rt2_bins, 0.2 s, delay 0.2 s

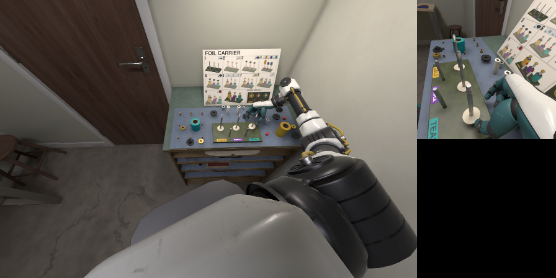R 401 -457 53, -24 45 -86, 89 46 0, 28, tips 14 16 124, 15 75 125, 7 44 68, -10 41 61, -22 40 55. Base. Camera 56 -36 672, 47 -22 -86, -42 -91 0

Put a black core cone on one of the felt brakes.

0 142 124 126 122 125 131 180 128 128 128 128 128 128 127 128 129 128 128 129 128 128 128 128 128 128
